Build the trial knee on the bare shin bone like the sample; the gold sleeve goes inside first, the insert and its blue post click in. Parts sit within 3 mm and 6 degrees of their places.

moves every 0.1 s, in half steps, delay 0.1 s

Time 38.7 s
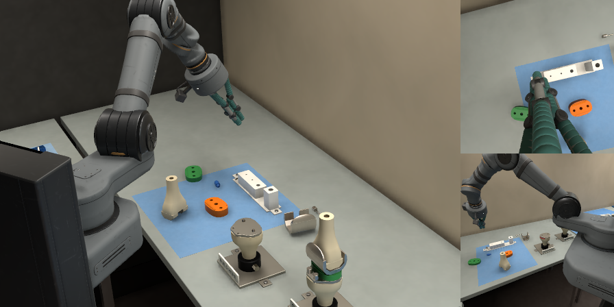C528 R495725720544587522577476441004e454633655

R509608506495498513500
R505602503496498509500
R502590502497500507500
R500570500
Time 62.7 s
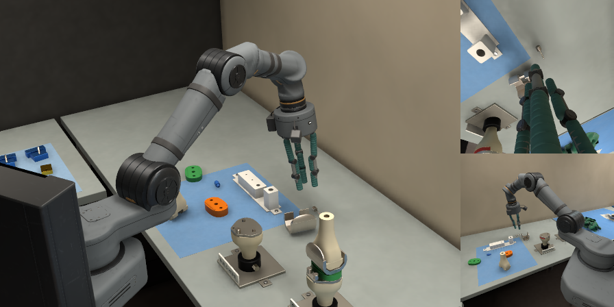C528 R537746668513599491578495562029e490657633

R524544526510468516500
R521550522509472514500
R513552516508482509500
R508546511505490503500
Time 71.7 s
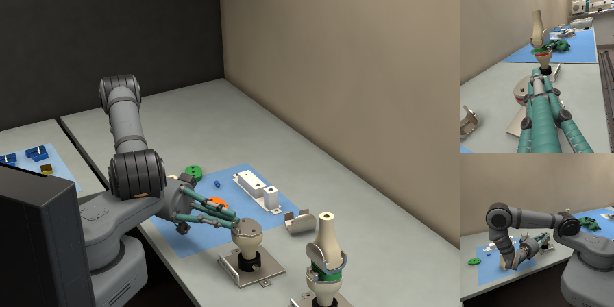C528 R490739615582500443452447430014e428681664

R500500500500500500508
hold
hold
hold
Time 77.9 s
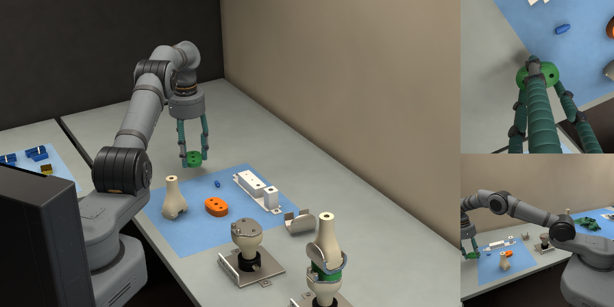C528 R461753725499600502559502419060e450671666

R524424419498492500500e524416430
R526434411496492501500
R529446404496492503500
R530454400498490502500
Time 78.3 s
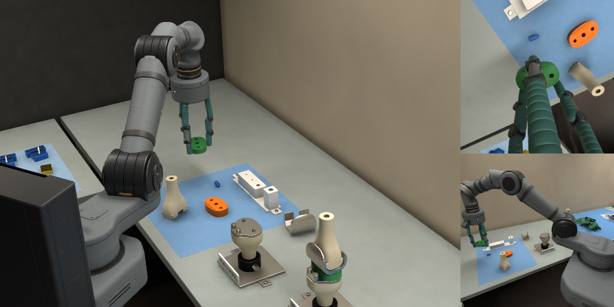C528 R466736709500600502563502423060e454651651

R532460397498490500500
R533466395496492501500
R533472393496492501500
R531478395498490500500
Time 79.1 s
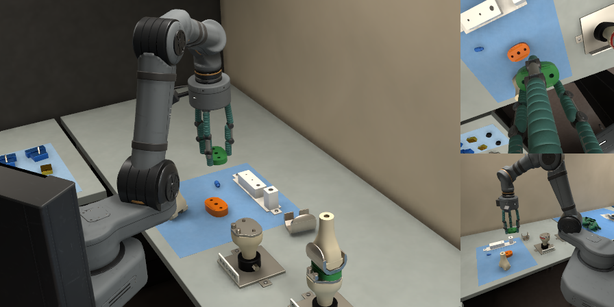C528 R481722665499600502573502432060e461630611

R535498391498490502500
R535502391498490500500
R535506393498490500500
R533512393498490500500
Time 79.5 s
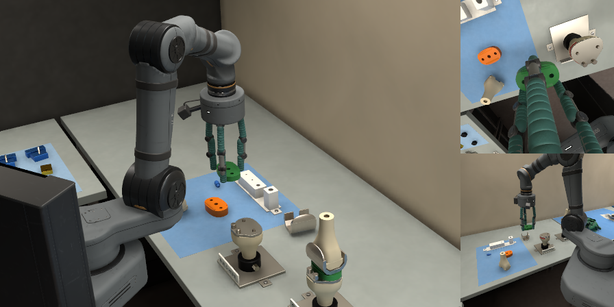C528 R489722641499600502578502438060e461627593

R532520399498492500500
R528526410498494500500
R521530434498494500500
R512532461
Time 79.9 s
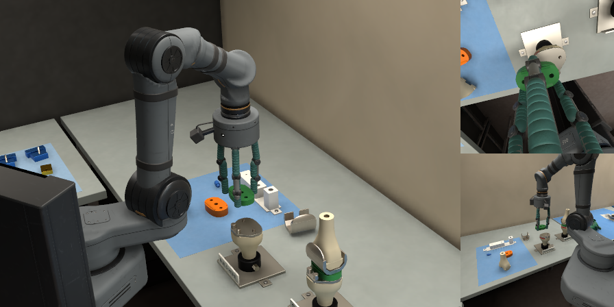C528 R496726620499600502582502443060e461626580

R505522483
hold
hold
hold
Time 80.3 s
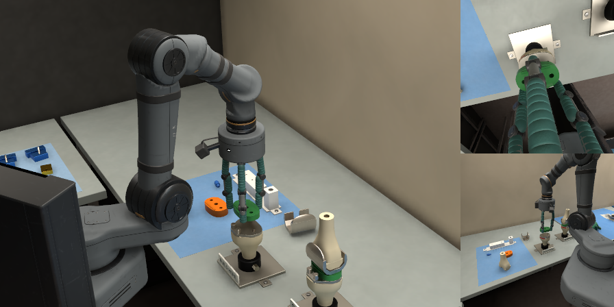C528 R498730615499600501583502444060e463626579

R502520500500498498500
R506538499
R504536501
R502524500
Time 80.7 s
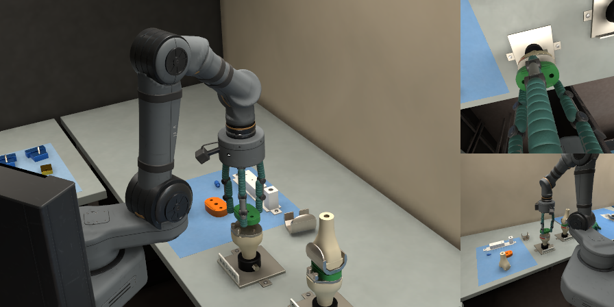C528 R498735614499600500584501445060e465626581

R500518498
R500516500
hold
R500504500498500500500
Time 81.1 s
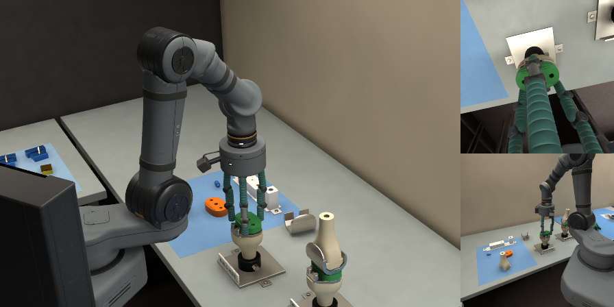C528 R499739614500600501583501445060e467627583

hold
hold
R500508500
R500514500
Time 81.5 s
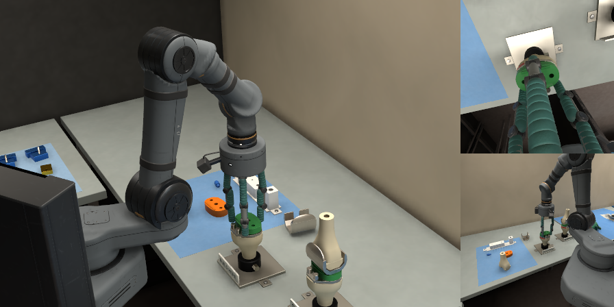C528 R499739615500600500583500445060e467627583

R500518500
R500522500
R500522500
hold
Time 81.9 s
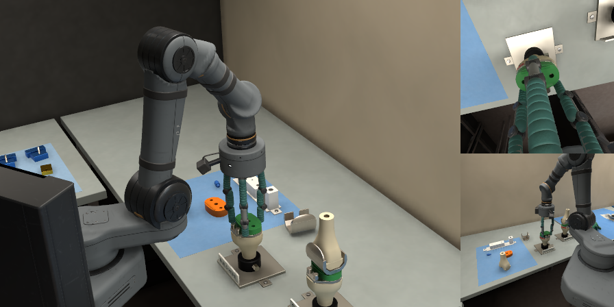C528 R499740614500600500583500445060e468627584

hold
R500512500
R500504500
R500498500
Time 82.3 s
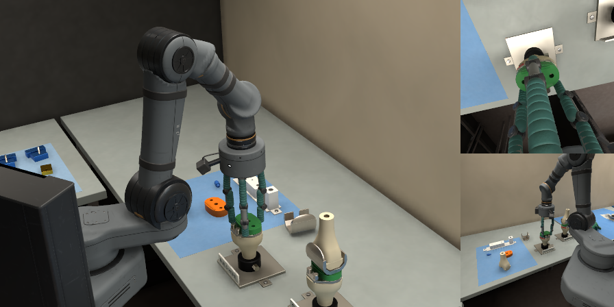C528 R499740614501600500583500445060e467627583

R500492500
hold
hold
R500498500
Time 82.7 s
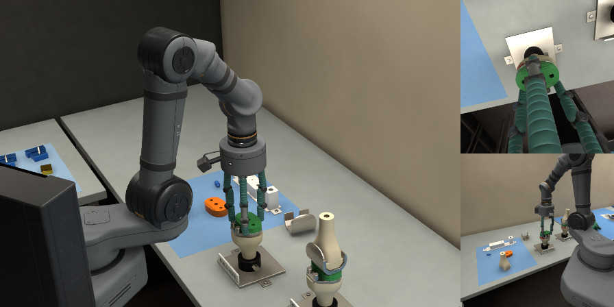C528 R499739614500600500583500445060e467627583

hold
hold
R500504500
R500506500500500500510
R500504500
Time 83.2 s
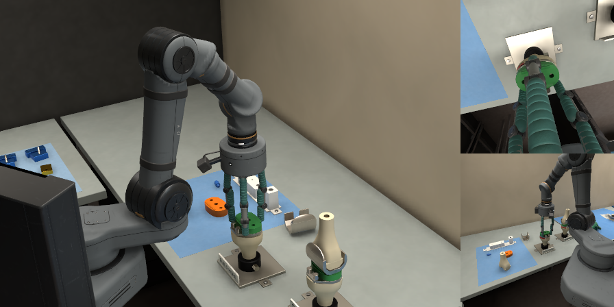C528 R499739614500600500583500445060e467627583

hold
hold
hold
R500502500
hold
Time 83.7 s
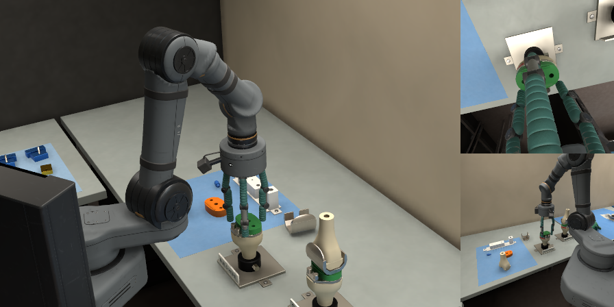C528 R499739614500600500583500445070e467627584

hold
hold
R500476500
R499452506500498500460
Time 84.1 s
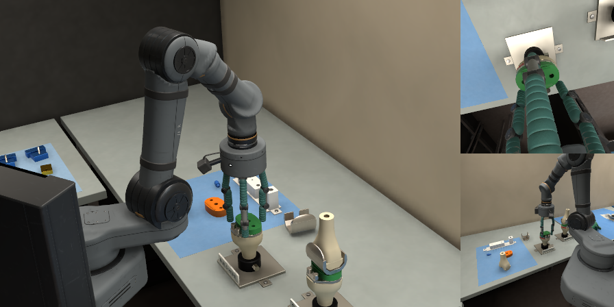C528 R499740614500600500583500445070e468627584

R494444532500488500500
R488450560500476500500
R486464582500468500500
R483476593500464500500
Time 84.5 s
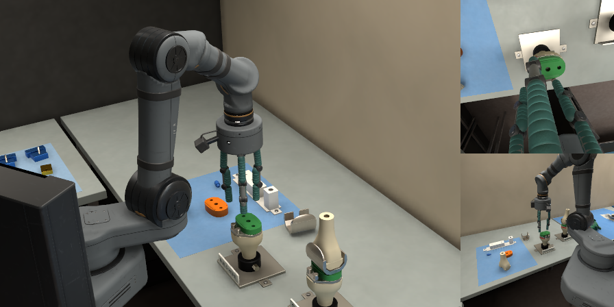C528 R497728623500600500589500455052e463626583

R481486596500464500500
R481492596500464500500
R483498595500462500500
R483502595502462502500
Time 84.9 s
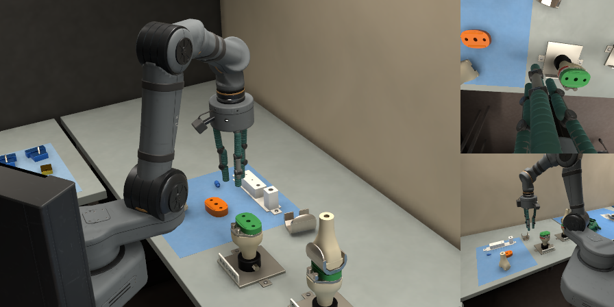C528 R493725643500600499598500481030e465628595

R483506595502464502500
R483508593502464500500
R483512593502464500500
R483514593502464500500
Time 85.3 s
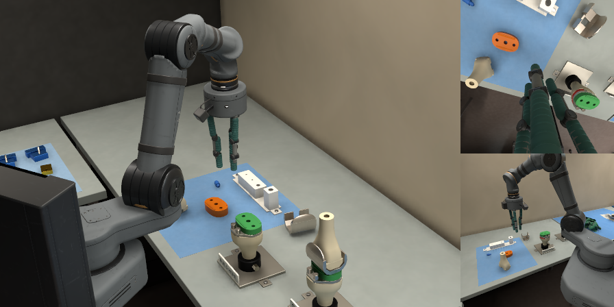C528 R489726664499600499600501509030e466632612

R485518595502462500500
R483524595502462500500
R483530595504464499500
R483534593504464499500
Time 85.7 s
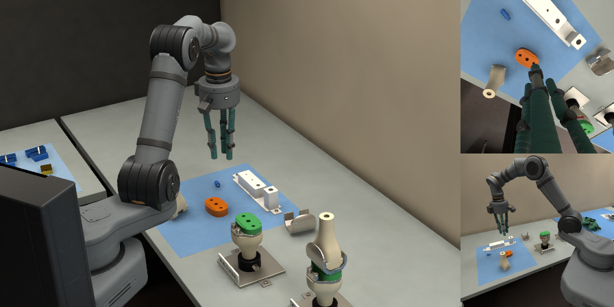C528 R485730681499600499595501533030e466640629

R484542591502464500500
R486552591502466500500
R487564584504468499500
R489572574504472499500
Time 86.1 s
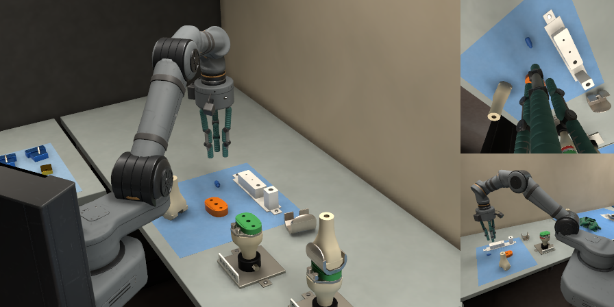C528 R480741704499600499581502559030e465653647

R491576555502478500500
R494576540502486500500
R499564523504492499500
R502546510
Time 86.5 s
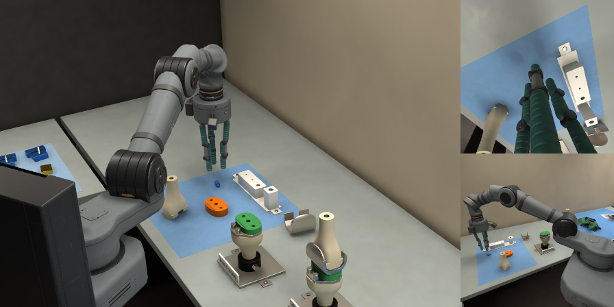C528 R478757714499600499571502570030e463669659

R502524502
hold
hold
hold
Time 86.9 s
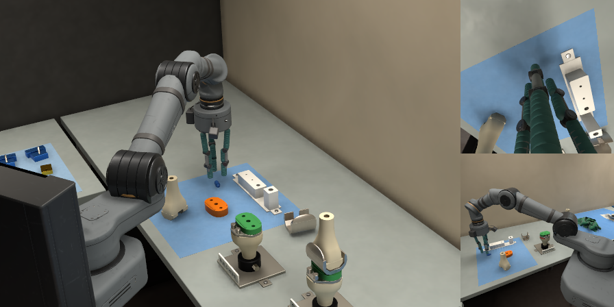C528 R478761715499600500571500571030e463672660

R498516500
R496532501500500498500
R496538501
R498530500
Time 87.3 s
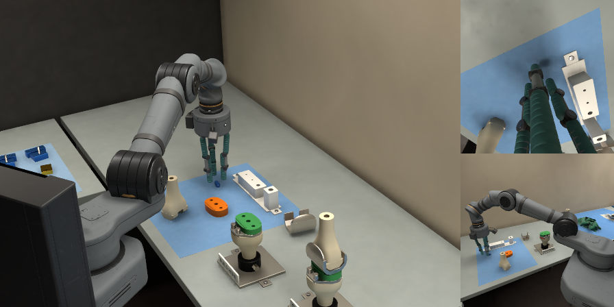C528 R478765715500600500571500571030e463673661

R500518500
hold
hold
hold
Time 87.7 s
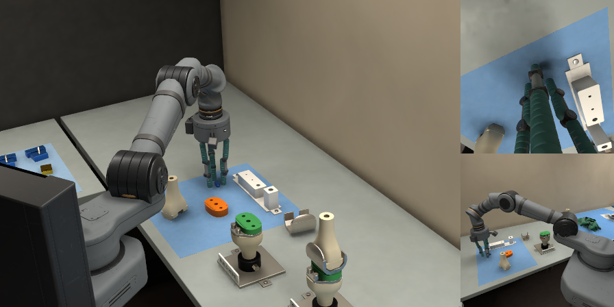C528 R477769715500600500571500571030e463675661

R502500500500500500479
hold
hold
R500500500
hold
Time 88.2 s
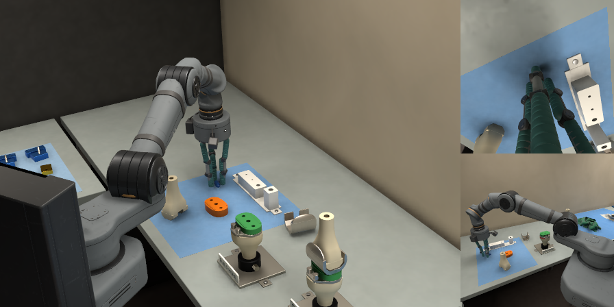C528 R478769715500600500571500571019e463675661

hold
hold
hold
hold
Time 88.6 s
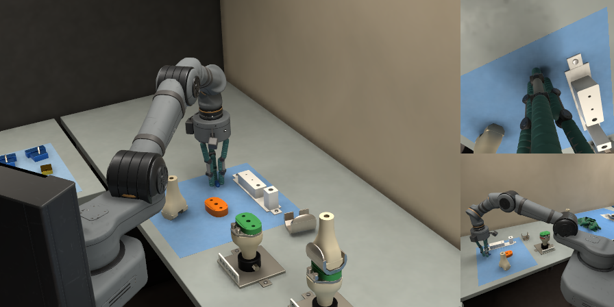C528 R478769715500600500571500571016e463675661

hold
R500476500
R502450498
R503426487497508495500
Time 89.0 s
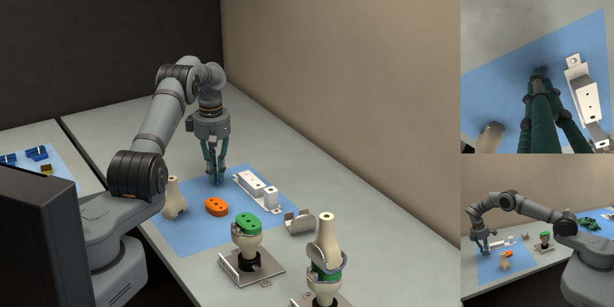C528 R478767715500600501571500571015e463674661

R505416473494516489500
R504424462494524483500e482444471
R507440454494528479500
R510454449494530479500
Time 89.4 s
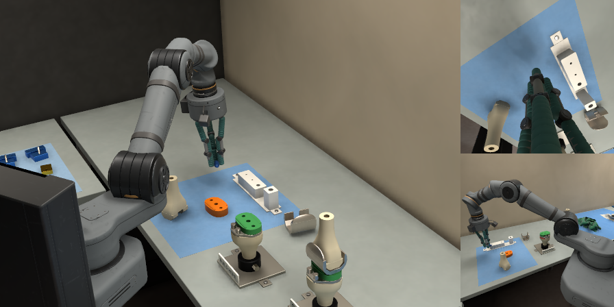C528 R479751710507600498578495563015e460663656

R510462451496530478500
R510468451495530476500
R510472451497530476500
R510476451499530476500
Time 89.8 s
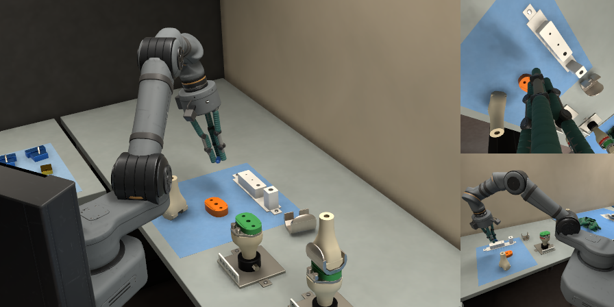C528 R481741698524597492589481542015e456653649

R510478451501530475500
R510480451501530475500
R508482451501528475500
R508484451503528475500
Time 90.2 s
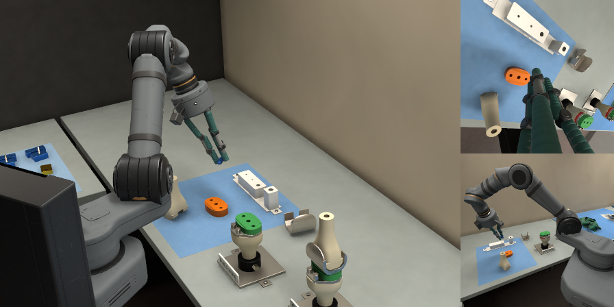C528 R484737688539591487591464521015e452647644

R508484451505528474500
R510484451505526473500
R510486451506526472500
R509488453509526474500
